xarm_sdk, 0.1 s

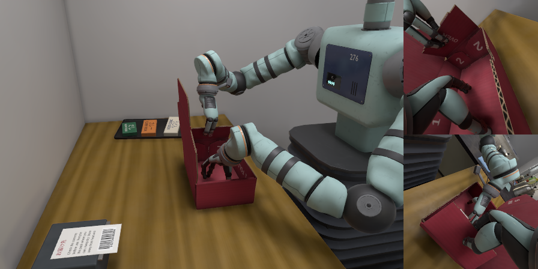R 441 -111 125, 10 -28 -96, 3 96 -28, 0, tips 11 33 103, 17 42 104, 2 43 104. L 436 7 14, 2 -2 -100, -50 87 -3, 80, tips 13 7 104, 18 -85 105, 3 -86 105. Base. Camera 620 701 481, -18 -90 -40, -98 19 0
right.set_servo_cartesian([441.4, -110.8, 124.6, -163.9, 6.0, 179.8])
right.set_gripper_position(0)
right.move_thumb(11.5, 33.2, 102.9)
right.move_index(17.2, 41.8, 104.4)
right.move_middle(1.6, 43.3, 104.3)
left.set_servo_cartesian([436.3, 6.9, 13.6, -178.4, 0.4, -150.2])
left.set_gripper_position(840)
left.move_thumb(12.7, 6.7, 103.7)
left.move_index(17.5, -85.4, 105.5)
left.move_middle(3.5, -85.7, 105.5)
base.move(0.0, 0.0, 0.0)

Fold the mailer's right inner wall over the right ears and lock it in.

right.set_servo_cartesian([444.0, -107.8, 122.5, -164.1, 5.7, 179.6])
right.move_thumb(18.6, 63.1, 85.9)
right.move_index(15.8, 19.6, 90.5)
right.move_middle(4.4, 32.7, 97.8)
left.set_servo_cartesian([436.6, 8.5, 2.5, -179.6, 0.1, -150.2])
left.set_gripper_position(798)
left.move_thumb(13.7, 2.6, 103.8)
left.move_index(17.6, -85.3, 105.6)
left.move_middle(2.6, -85.9, 106.6)
base.move(0.0, 0.1, 0.0)
